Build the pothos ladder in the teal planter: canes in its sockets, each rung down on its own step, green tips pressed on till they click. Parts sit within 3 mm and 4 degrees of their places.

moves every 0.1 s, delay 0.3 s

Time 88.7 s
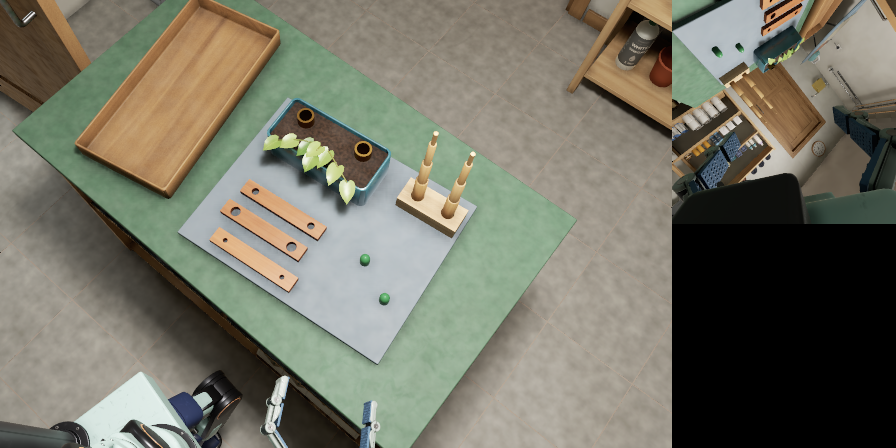C568 R500745277514515598410460519138e437672241

hold
R500498500
R500494500e500494500
R500488500e501487499
R500482500e501481499
R500477500e499478501
R500473500e496477503
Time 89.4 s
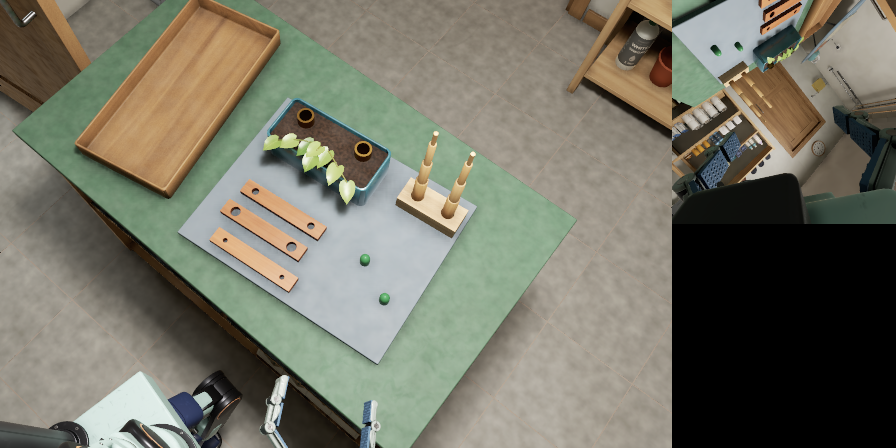C568 R500742277514515598410460519138e437670241

R500476500e498479502
R500478500e500479500
R500479500e500479500
R500480500e501479500
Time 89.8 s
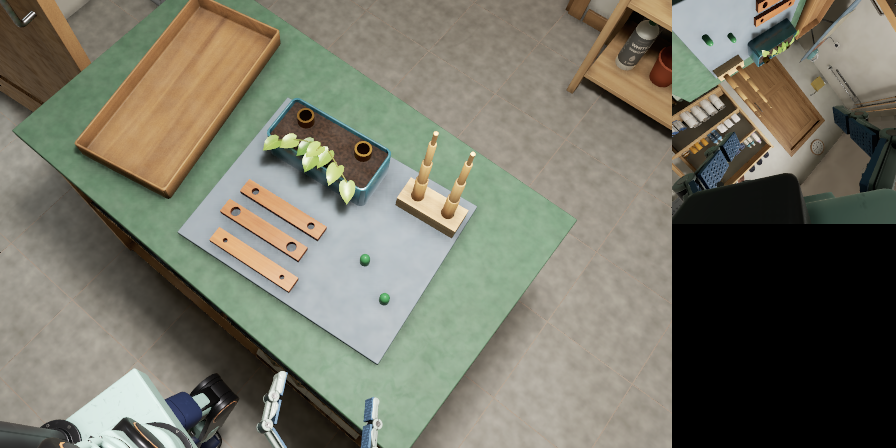C568 R500732277514515598410460519138e436660242

R500480500e501480499
R500480500e500480499
R500479500e500480500
R500480500e500479500
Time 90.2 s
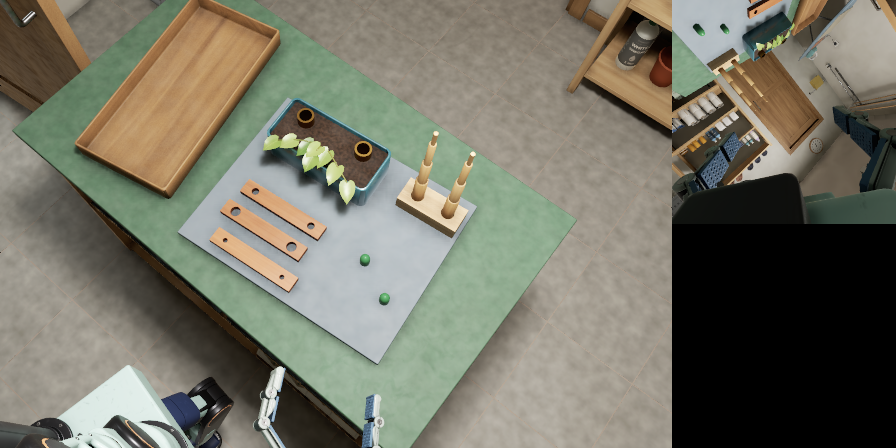C568 R500723278514515598410460519138e436651242

R500480500e501479499
R500479500e500479500
R500479500e501479500
R500479500e500479500
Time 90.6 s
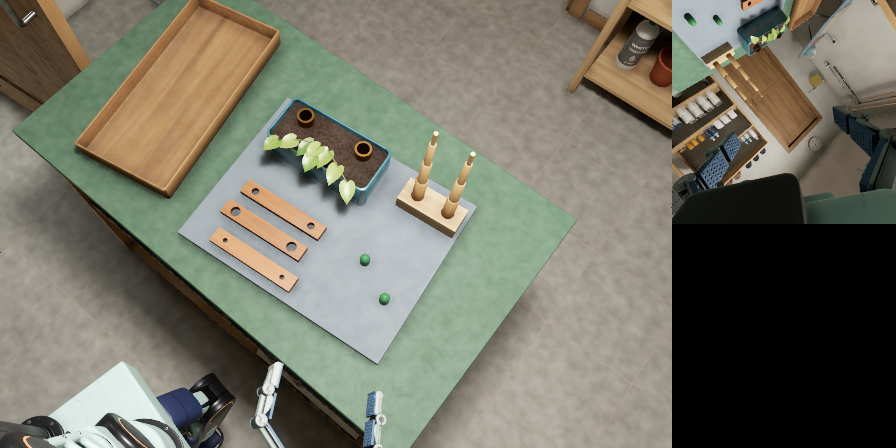C568 R500714277514515598410460519138e436642241

R500481500e501479499
R500485500e504480497
R500491500e504486496
Re502494498
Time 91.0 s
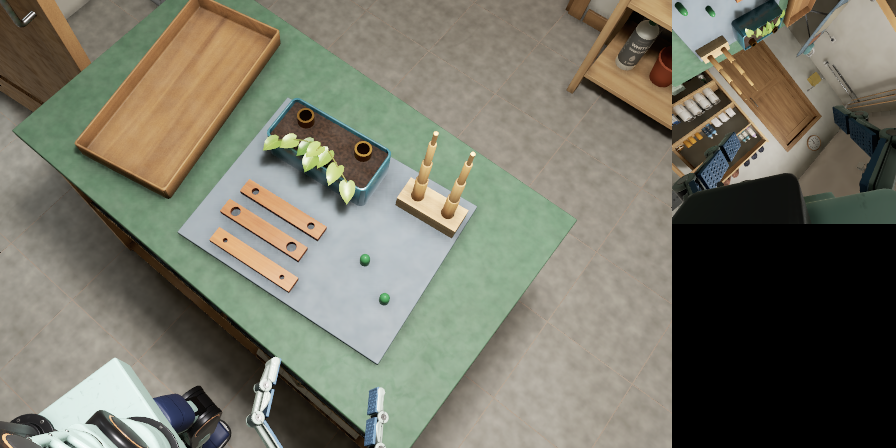C568 R500705277514515598410460519138e436633241

R500499500
hold
R500499500
hold
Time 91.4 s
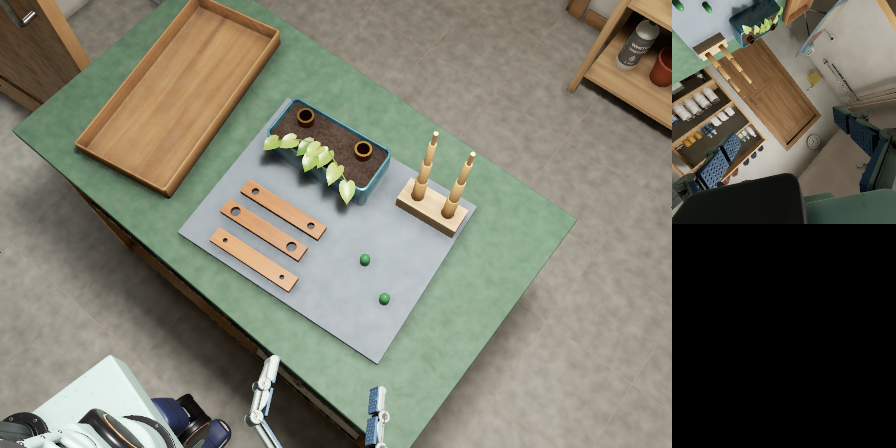C568 R500703277514515598410460519138e437629240

hold
B500502501
B500506501
B500509502
B500512503
B500516505
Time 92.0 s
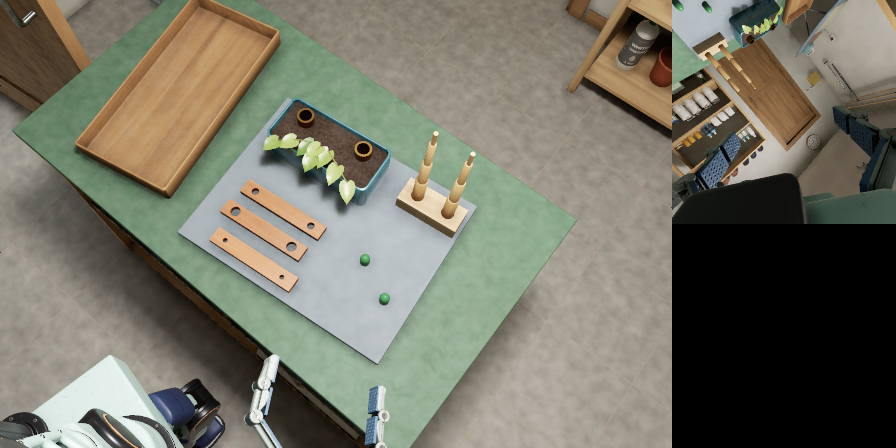C568 R500703278514515598410460519138e437629241

B500519505
B500522506
B500525507
B500527507
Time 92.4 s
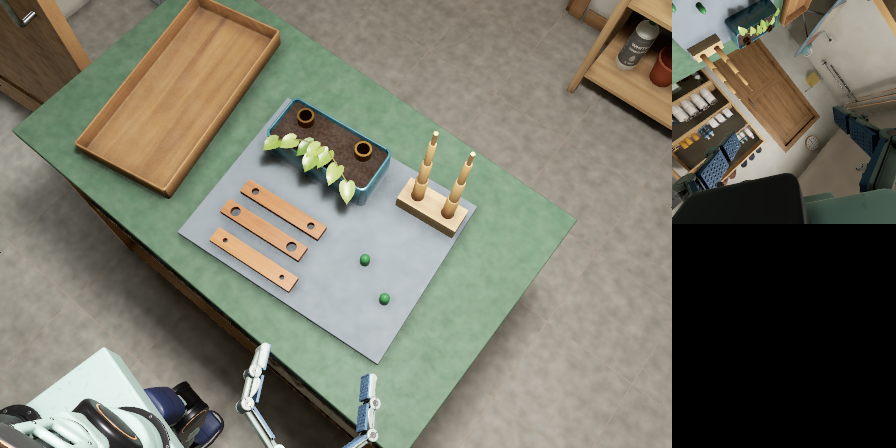C568 R496702283513515598410460518138e432629247

B501529508
B501531508
B500534509
B500536510
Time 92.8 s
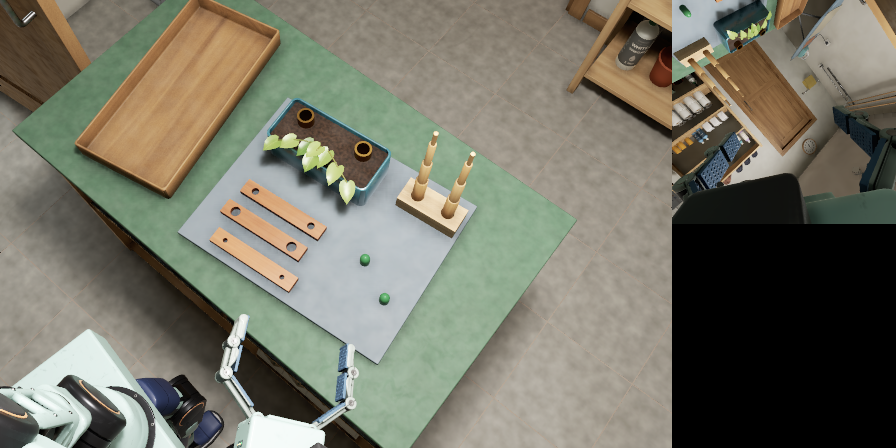C568 R488702293511515598410460516138e425629256

B500537510
B500537510
B500539510
B500539511
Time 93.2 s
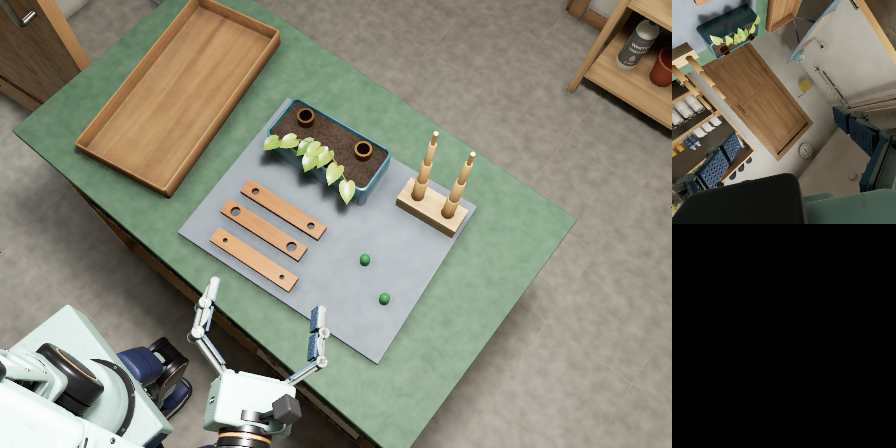C568 R476702307508515599409460513138e415629268

B500539511
B500539510
B500539510
B500537510
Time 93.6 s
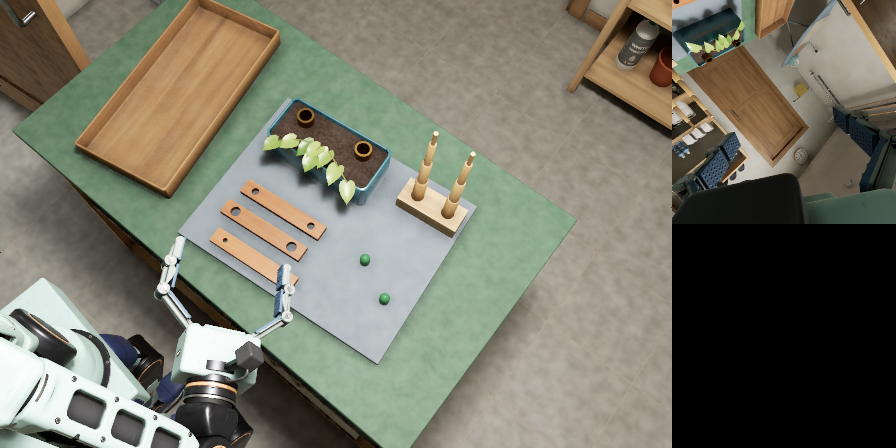C568 R464702322505515599409460510138e403629280

B500537510
B500535509
B500534509
B500532509
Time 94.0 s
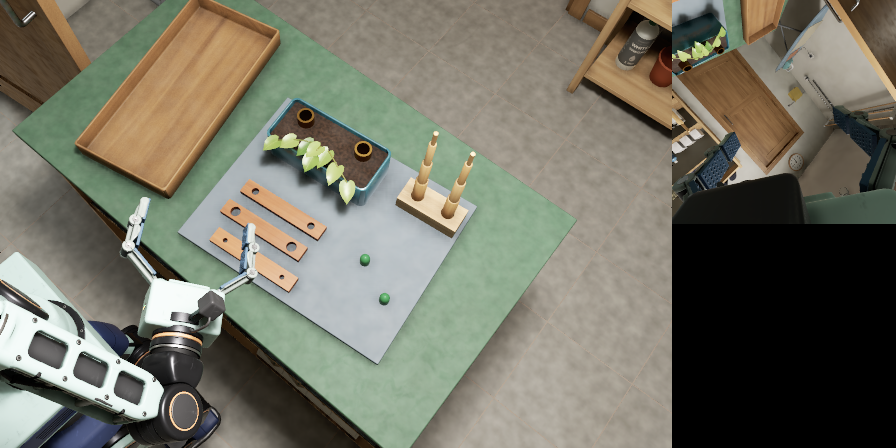C568 R449702337501515599409460507138e391629293

B500530508
B500527507
B500524507
B501522506
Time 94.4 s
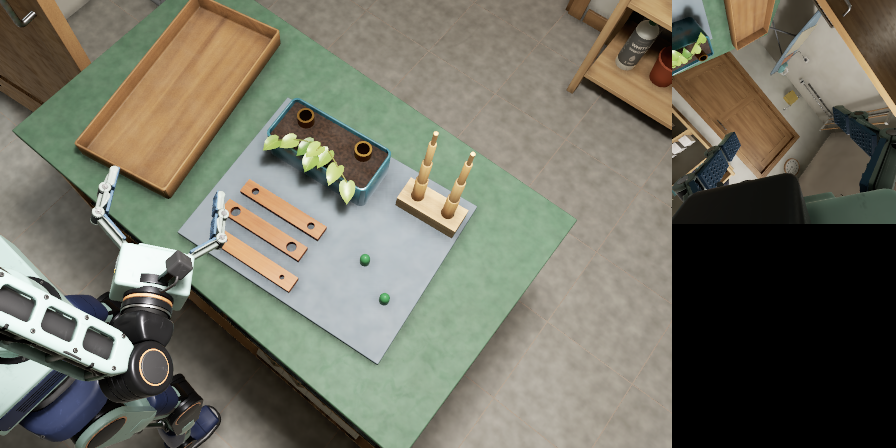C568 R439702347499515599408460505138e381629303

B501519505
B500516504
B500513504
B500510503
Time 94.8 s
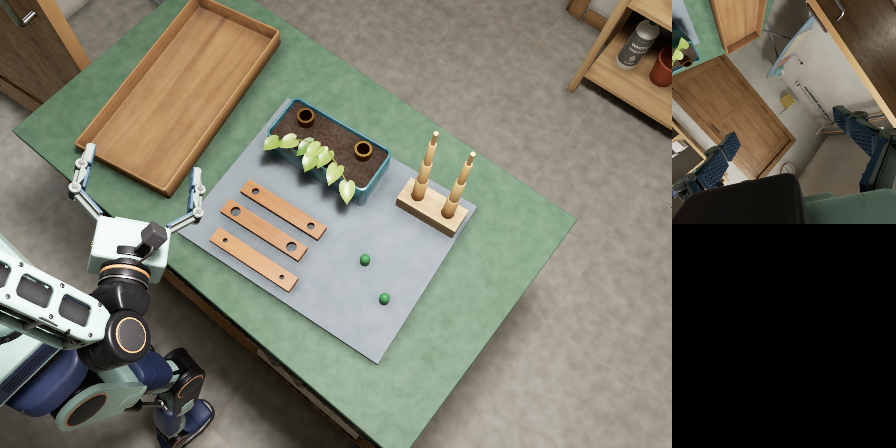C568 R430702356497515599408460504138e374629310

B500506502
hold
hold
hold
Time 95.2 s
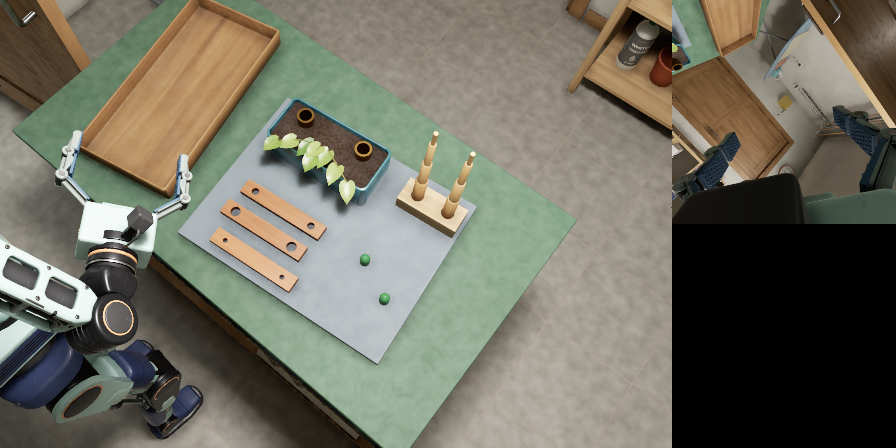C568 R426702360496515599408460503138e370629313

hold
R511509502499501492460
R524519505497502483460
R534526507495502476460
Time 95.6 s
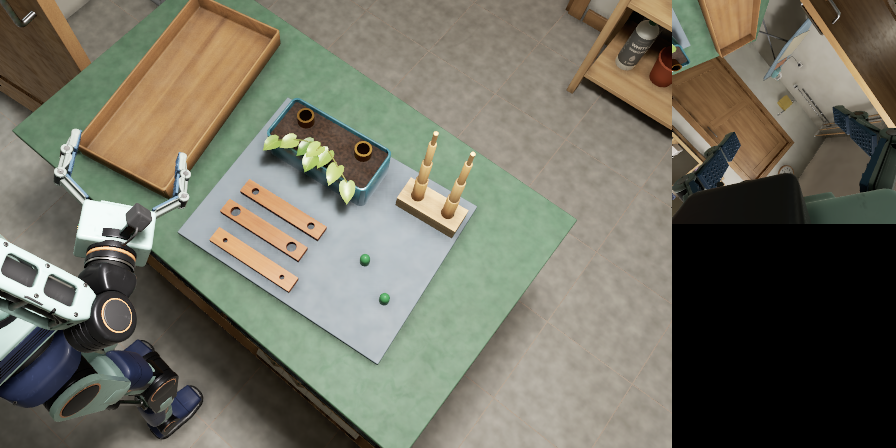C568 R426702360496515599408460502138e370629312

R536529507493501472460
R537529506492501469460
R535527505491501470460
R534525504490500470460
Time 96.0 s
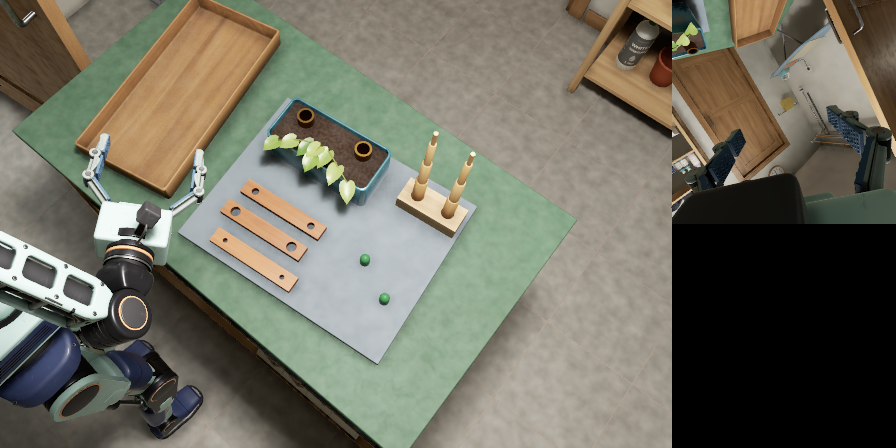C568 R437711362503520598401487505112e380632309

R534524504488499469472
R534523503487498470500
R532521503487497471500
R532520502486496471500
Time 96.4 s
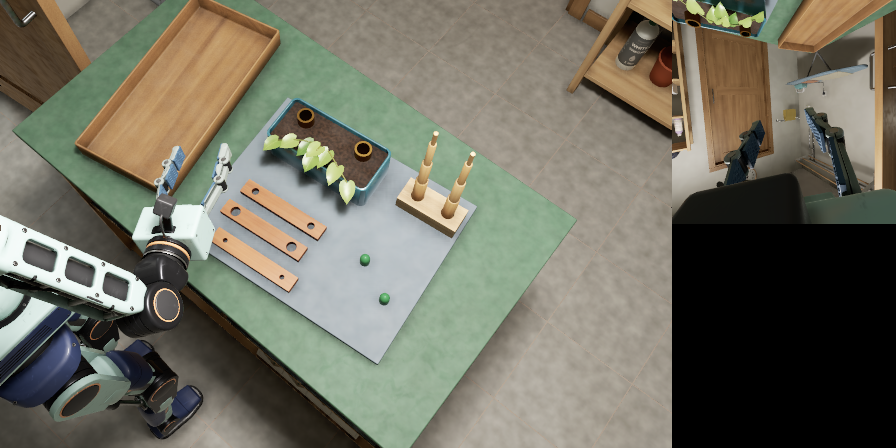C568 R452722364513529595405532503054e388635308

R533521502485496471500
R532520502485495472500
R532520502484494473500e512506499
R533520501483494473500
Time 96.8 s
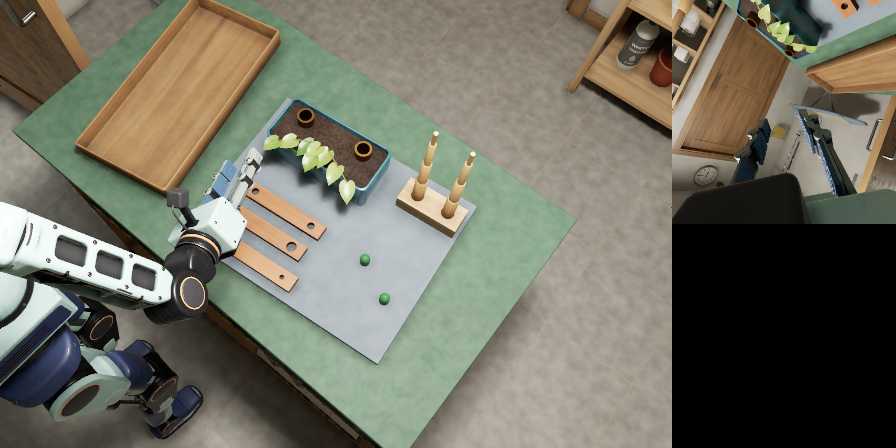C568 R466732366523540589428569488048e394637308

R532520501483494474500
R532520503482493475500
R533521503481492475500
R534522503481492476500
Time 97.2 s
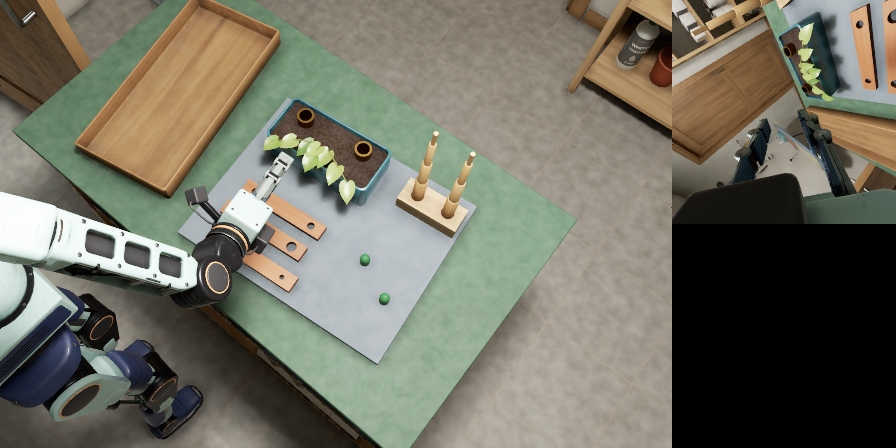C568 R480741366533549581463585464048e400641308

R534522503480492477500
R535523504479491477500
R535524505478491478500
R536527505477490480500
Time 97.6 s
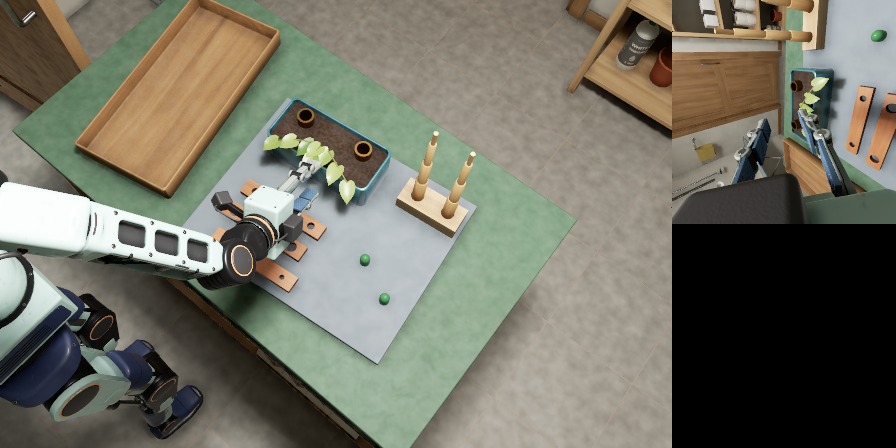C568 R495750368542556571499579438048e408646310

R536528507477489481500
R536531510477488482500
R535534512476488484500
R534536514477488486500
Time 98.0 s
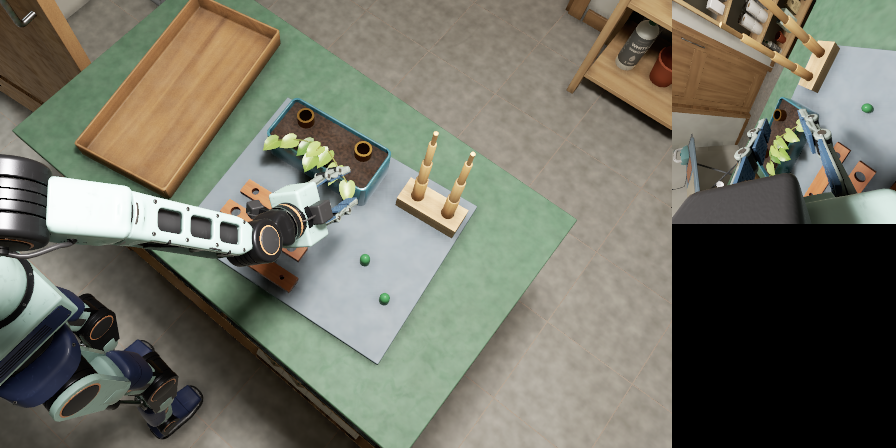C568 R512763371551564557535545418048e418654315

R530534516480489489500
R523526513486493493500e516525519
R516516510492496495500e510518512
R509507505496498497500
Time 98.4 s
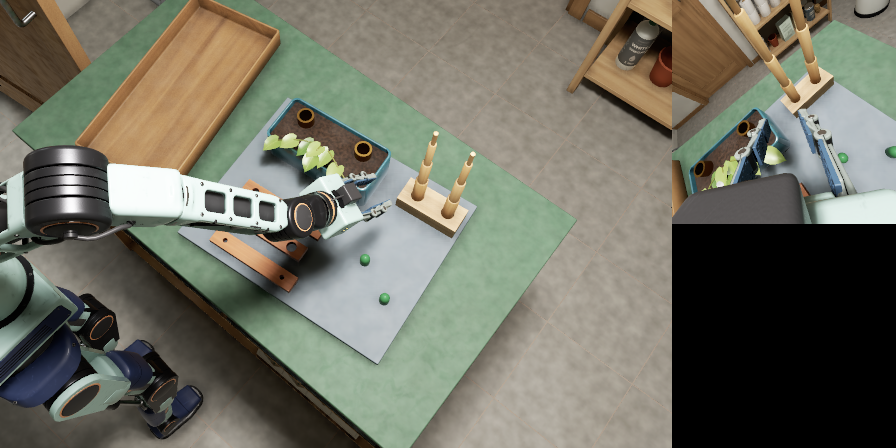C568 R525776376555569547555512417048e429666326

hold
R501499500500501500500
hold
hold
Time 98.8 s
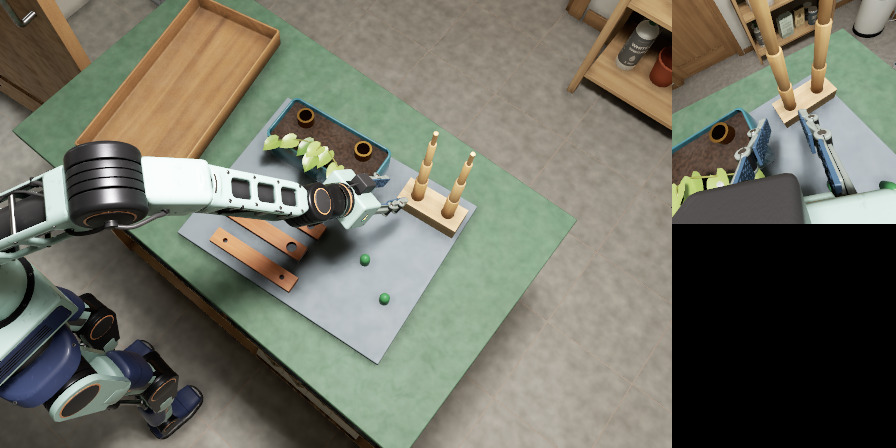C568 R530783380556571542560500420048e432671329

R513505505
R526510510
R533516514
R533516517
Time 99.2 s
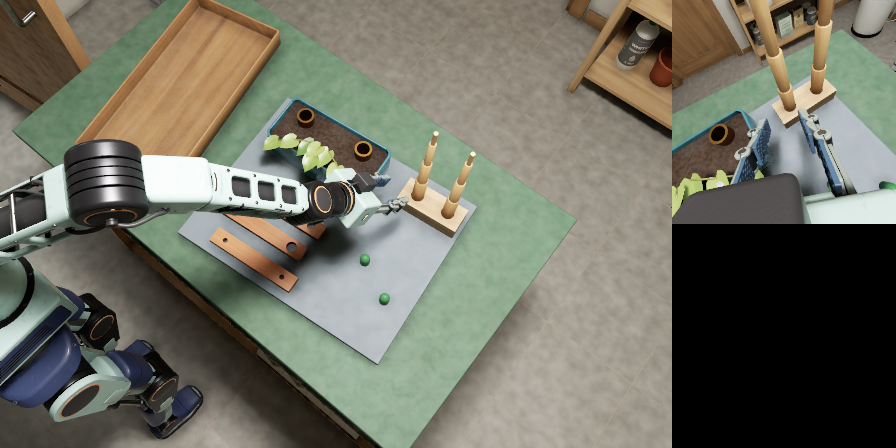C568 R532783381557571542560500420048e433673330

R527515516
R520512513
R510507507
hold
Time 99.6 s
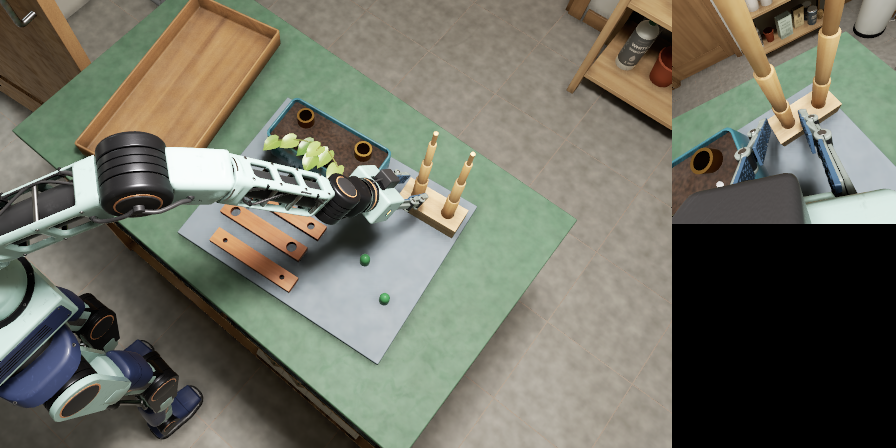C568 R544789386556572542560500420048e437688342

R501499500
R501500500500500500460
R500500500500500500460
R500500500500500500460
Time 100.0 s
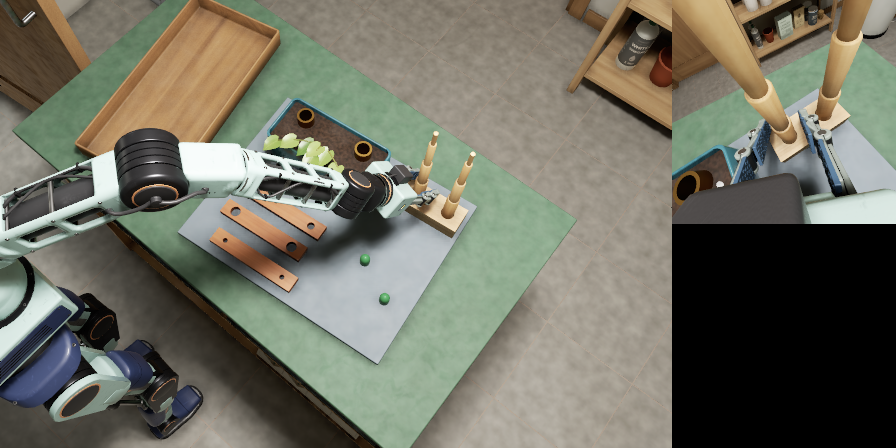C568 R547792389556571542560500420048e438692344

R500500500500500500460
hold
hold
hold
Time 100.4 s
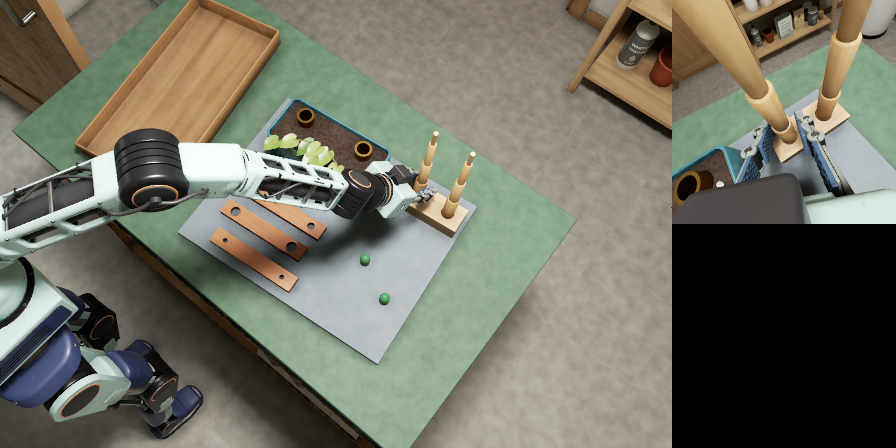C568 R548792389556571542560500420026e438692345

hold
hold
R500488499
R500475499
R500465500
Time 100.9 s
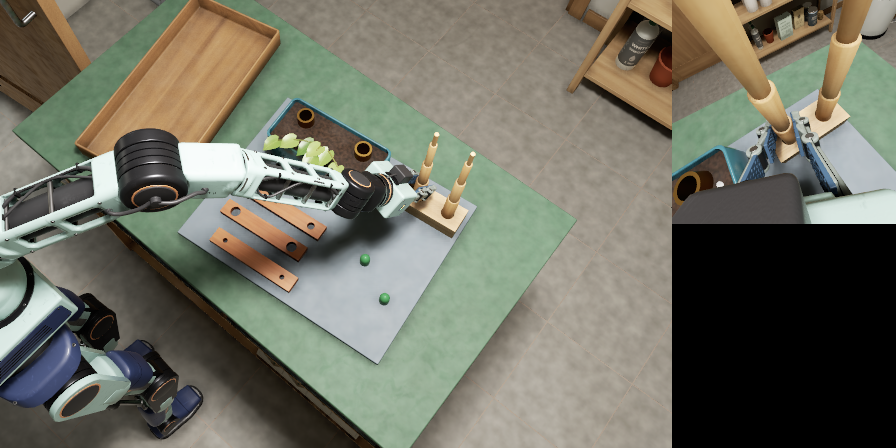C568 R548792389556571542560500420025e438692345

R498464502
R491462510500501499500
R482459519
R474463529501504499500
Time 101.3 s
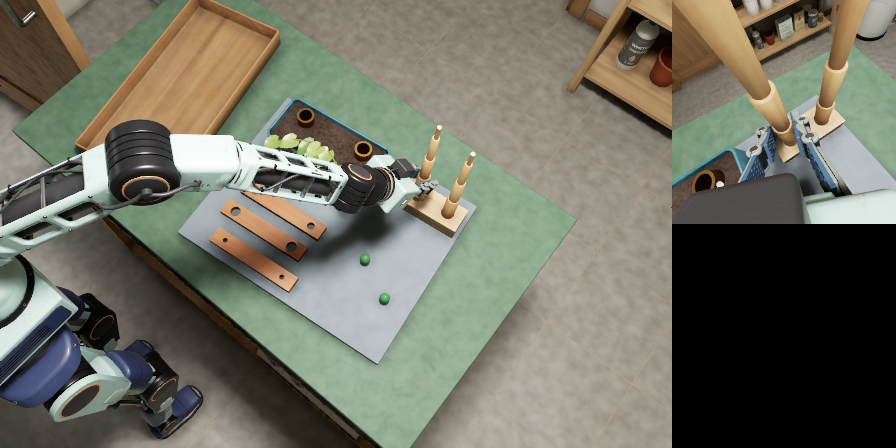C568 R548781389556571542560500420025e434683346

R470470534501506499500
R465480536501506498500
R461486534501506498500
R456491531
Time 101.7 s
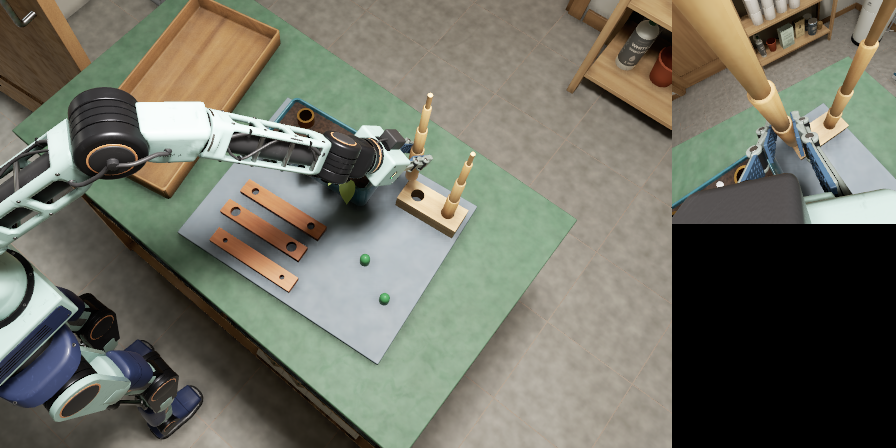C568 R537764400560570540555500417024e423669352

R454494528500499501500
R452497526499494502500
R451499524498490502500e492485487
R451500524498489502500e494487486
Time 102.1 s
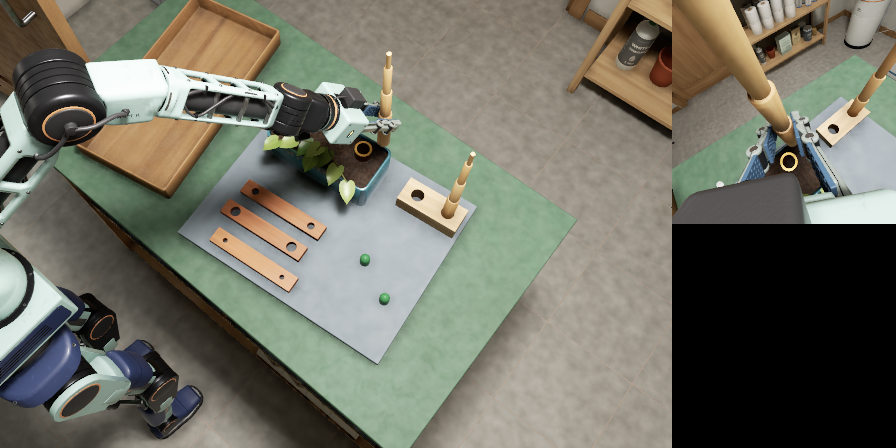C568 R519759414563568538551500414025e414659353

R451501524499490503500
R455502521500493502500
R461504518500496501500
R476507510500498501500
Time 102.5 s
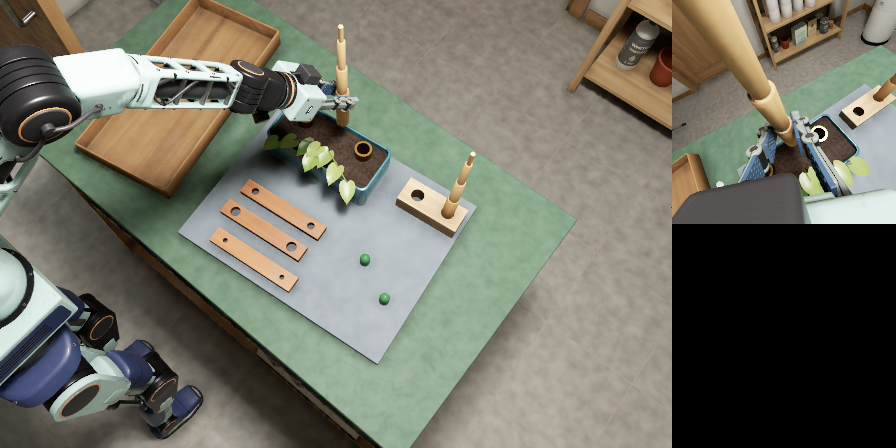C568 R501758423557570543561499421025e410652348

R488511506
R497508502
hold
hold
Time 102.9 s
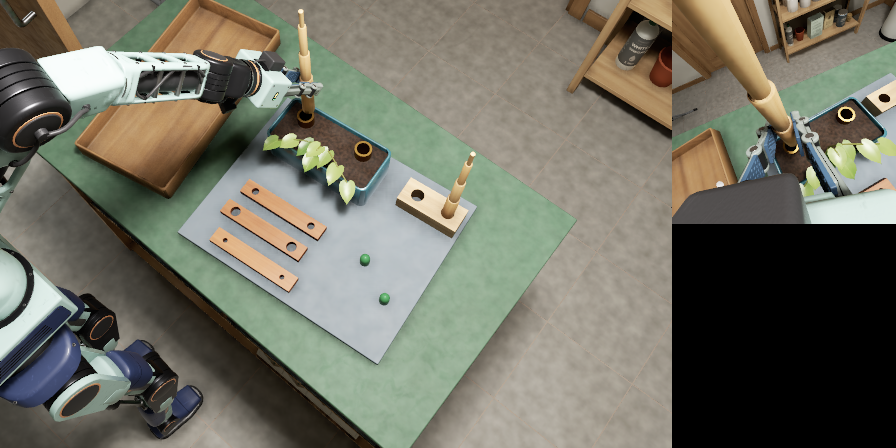C568 R487761430553571546565500424025e411652346

hold
R500506500
R499511500
R499511501
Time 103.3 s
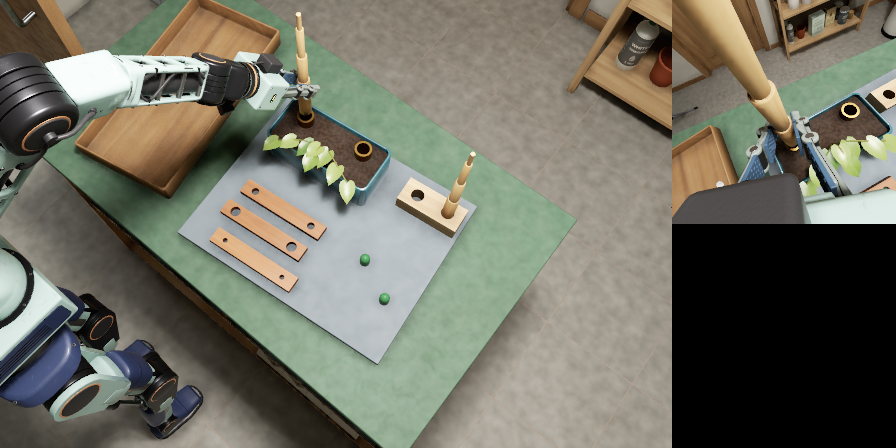C568 R486762430553571546566500424025e412653346

R500508500
R500508500
R500507500
R500504500
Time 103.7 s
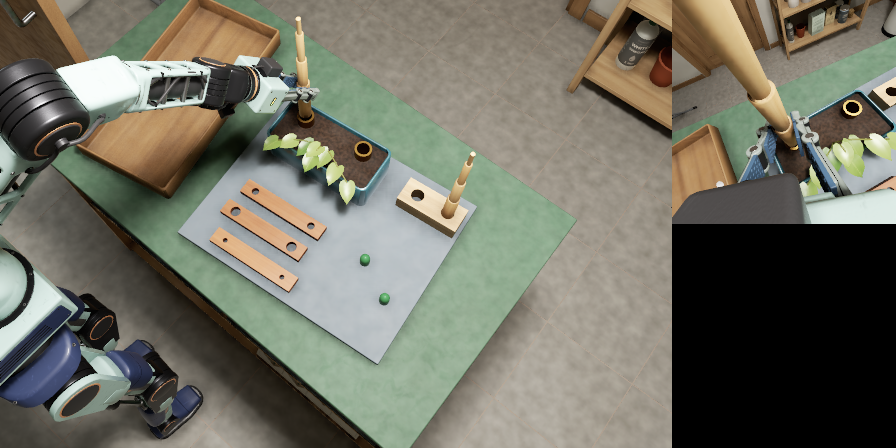C568 R486766430553571546565500424025e415656345

hold
hold
R500510500
R500520500
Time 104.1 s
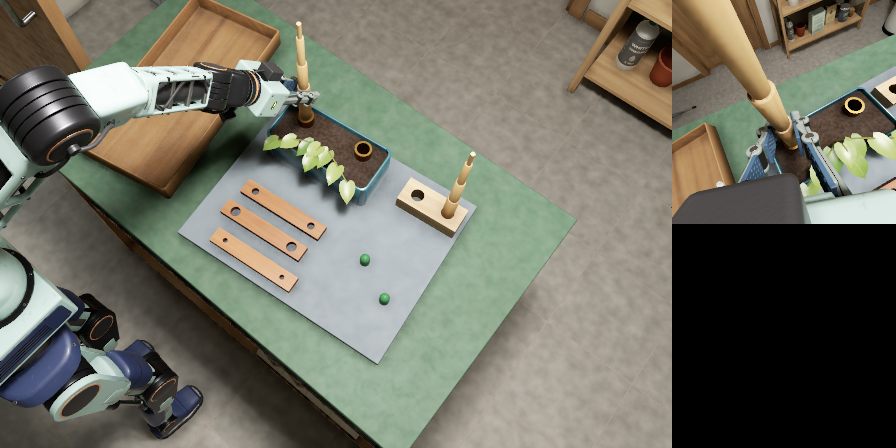C568 R486769430553571546565500424025e417657344

R500524501e520520493
R500521500
R500516500
R500511500
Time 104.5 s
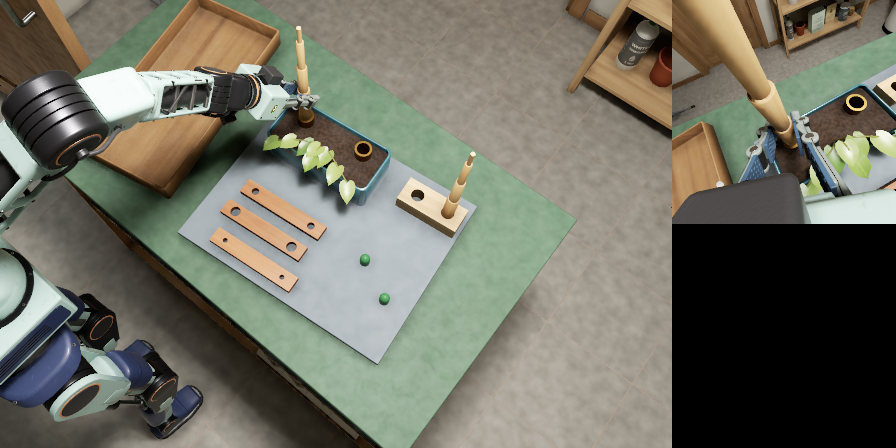C568 R486774430553571546565500424024e422662344

R499506500
hold
hold
R500500500500500500523
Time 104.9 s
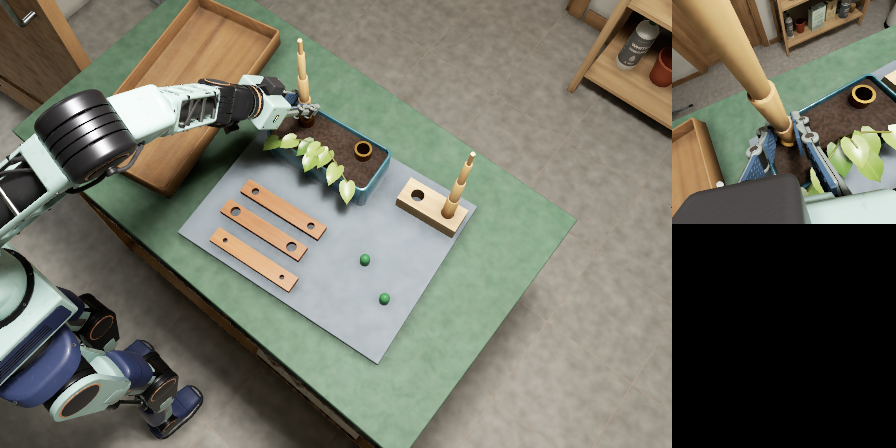C568 R486781430553571546565500424024e426667343

hold
hold
hold
hold
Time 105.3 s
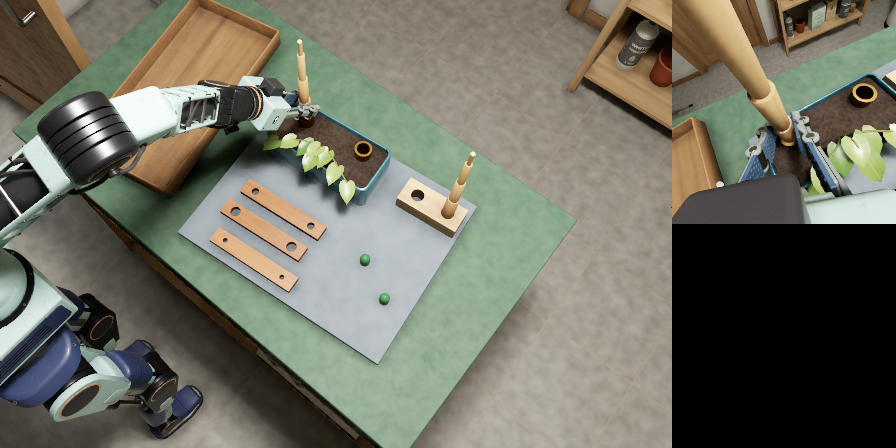C568 R486781430553571546565500424035e426667343

hold
hold
hold
hold
